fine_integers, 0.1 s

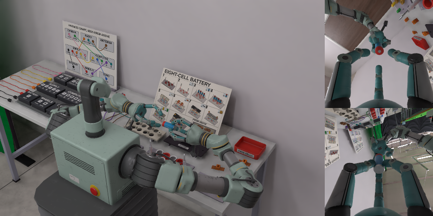R 449 -37 226, 1 100 -3, -71 3 71, 20, tips 0 -18 146, 16 9 146, -15 9 147. L 449 59 228, 0 -100 -4, 26 4 -97, 48, tips 0 32 146, 28 -16 146, -27 -16 147. Base. Camera -717 -860 1263, 67 51 -55, 59 -81 -3
44949,-3729,22629,-7299,17953,17273,2032,0,-1799,14614,1603,931,14584,-1533,936,14664,44946,5899,22812,2819,21303,-20399,4806,0,3246,14622,2761,-1596,14649,-2742,-1598,14684,0,0,0

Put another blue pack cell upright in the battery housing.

45119,-3591,21201,-8343,20406,15129,531,0,-690,14096,347,183,13889,-18,6,13825,44806,10964,21454,3103,23627,-18001,5058,0,3347,14615,2951,-1694,14644,-2888,-1708,14679,-3,5,-2
